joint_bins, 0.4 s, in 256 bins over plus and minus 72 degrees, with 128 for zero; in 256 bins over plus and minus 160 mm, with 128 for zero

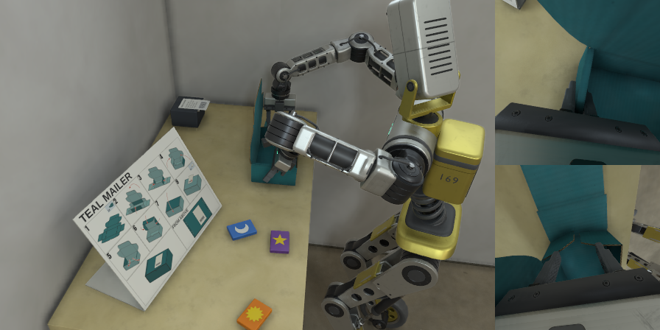R joints 108 30 -118 79 -65 74 -68, 515 -166 84, -4 8 -100, -95 -32 1, 66. L joints 109 11 -126 108 -110 66 -60, 460 62 26, 46 15 -87, 30 -95 -1, 9. Torso joints 381. Base. Camera 23 1106 960, 35 -71 -62, -90 -44 0

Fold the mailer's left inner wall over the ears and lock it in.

128 128 128 128 128 128 128 153 126 128 127 128 126 127 129 34 128 128 128 128
